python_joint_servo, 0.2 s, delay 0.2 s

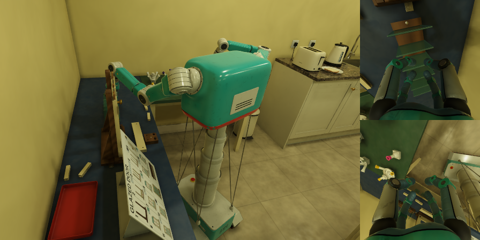R joints 46 77 -36 128 82 -82 -83, 412 -302 1040, 29 15 -95, -76 64 -13, 30, tips 0 -22 123, 22 0 123, 0 22 123, -21 0 123. L joints 52 6 29 64 -22 -102 -94, 594 392 913, 14 19 -97, -24 96 15, 26, tips 0 19 123, 19 0 123, 0 -20 123, -19 0 123. Torso joints 495. Base. Camera -631 833 1585, 64 -54 -55, -61 -79 7
right.servo_j([0.810, 1.352, -0.622, 2.226, 1.423, -1.440, -1.448])
right.gripper.move(0.030)
right.move_thumb(0.000, -0.022, 0.123)
right.move_index(0.022, 0.000, 0.123)
right.move_middle(0.000, 0.022, 0.123)
right.move_ring(-0.021, 0.000, 0.123)
left.servo_j([0.901, 0.103, 0.505, 1.122, -0.380, -1.772, -1.641])
left.gripper.move(0.026)
left.move_thumb(0.000, 0.019, 0.123)
left.move_index(0.019, 0.000, 0.123)
left.move_middle(0.000, -0.020, 0.123)
left.move_ring(-0.019, 0.000, 0.123)
torso.move(0.495)
base.move(0.000, 0.000, 0.000)

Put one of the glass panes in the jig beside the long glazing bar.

right.move_thumb(0.000, -0.022, 0.124)
right.move_middle(0.000, 0.021, 0.123)
left.servo_j([1.008, 0.182, 0.627, 0.872, -0.328, -1.788, -1.520])
left.move_middle(0.000, -0.019, 0.123)
